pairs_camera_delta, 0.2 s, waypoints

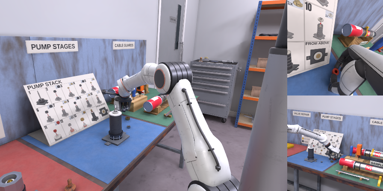R -167 138 1148, -14 94 32, -13 -34 93, 10, tips 24 44 155, 25 88 157, 9 61 105, -14 57 94, -31 56 85. Camera 1281, 3 -95 -30

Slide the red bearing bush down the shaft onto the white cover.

position x=+0 y=+0 z=+0 grip=-4 thumb thumb_x=+1 thumb_y=+3 thumb_z=-2 index index_x=+1 index_y=-4 index_z=-3 middle middle_x=+0 middle_y=+0 middle_z=-4 ring ring_x=+0 ring_y=+0 ring_z=-4 little little_x=+1 little_y=+1 little_z=-4
